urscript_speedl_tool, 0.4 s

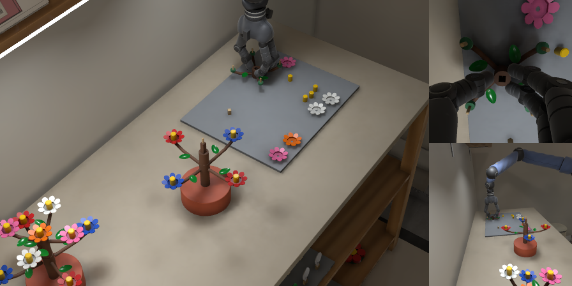R 83 1343 1654, 2 100 -2, 79 -2 -61, 18, tips 0 -21 177, 15 20 178, -15 19 178. Base. Camera 1390, -2 71 70, 100 3 0

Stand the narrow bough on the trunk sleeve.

speedl(in_tool([-0.001, 0.000, -0.005, 0.00, 0.00, 0.00]), a=5)
rq_move(253)
set_thumb([0.000, 0.008, -0.005])
set_index([0.000, -0.010, -0.003])
set_middle([0.000, -0.010, -0.003])
set_base([0.000, 0.000, 0.000])
